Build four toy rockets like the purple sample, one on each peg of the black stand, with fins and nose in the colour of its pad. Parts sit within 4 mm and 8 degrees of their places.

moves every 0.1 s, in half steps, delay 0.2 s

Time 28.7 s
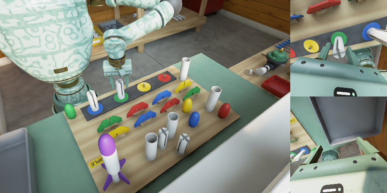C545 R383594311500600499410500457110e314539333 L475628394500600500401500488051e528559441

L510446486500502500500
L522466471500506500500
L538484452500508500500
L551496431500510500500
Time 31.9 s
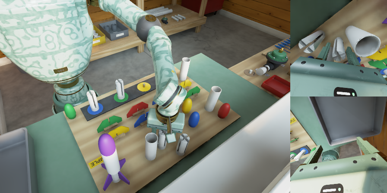C545 R383594311500600499410500457110e314539333 L518637332499600500402499520033e506569402

L500498500499500498490
L498496501500500500490
L501488502500500500490
L500478500
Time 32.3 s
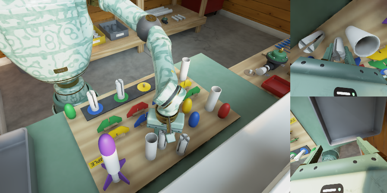C545 R383594311500600499410500457110e314539333 L518637332500600500402500520033e506569403

L500470500
L498470501
L498482501
hold
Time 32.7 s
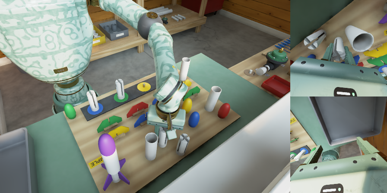C545 R383594311500600499410500457110e314539333 L518631332500600500402500520033e507566403

hold
L499478503
L495456508
L489440519
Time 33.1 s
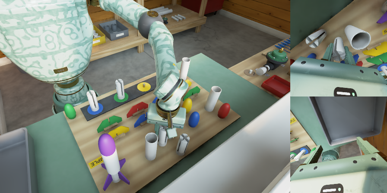C545 R383594311500600499410500457110e314539333 L518629332500600500402500520033e508565404

L478436536501498502500e538460540
L470448553
L463466572501498502500
L456478590501496502500
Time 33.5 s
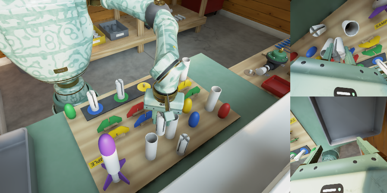C545 R383594311500600499410500457110e314539333 L514616339500600499402501519033e516558412

L454484606503496501500
L457492614504496502500
L462498618502496503500
L470500619501494502500
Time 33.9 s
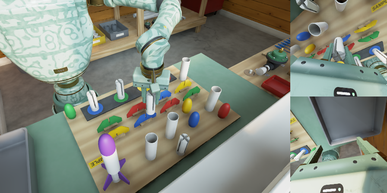C545 R383594311500600499410500457110e314539333 L505613361501600499401501516033e526554431

L477502622
L484510622504496502500
L490518621504496502500
L498520611501496502500
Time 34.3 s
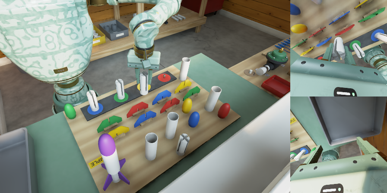C545 R383594311500600499410500457110e314539333 L501614387501600499401501513033e530554454

L504520598501496502500
L504516576
L503510553502498499500
L503504527
